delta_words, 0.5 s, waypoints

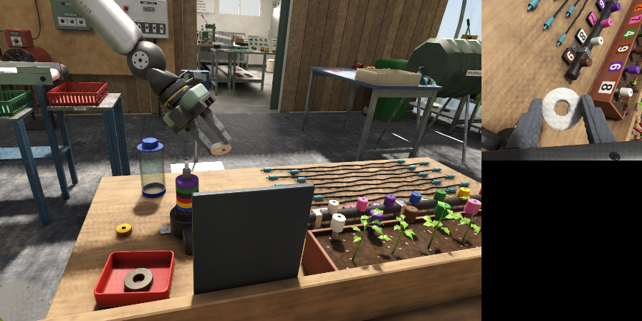R -36 229 574, 68 71 -15, 63 -68 -38, 41. Camera 397, 2 42 91, 100 -6 0

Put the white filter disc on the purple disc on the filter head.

R left 28 up 26 near 45 tipaway 29 cw 30 tipright 4 close 5
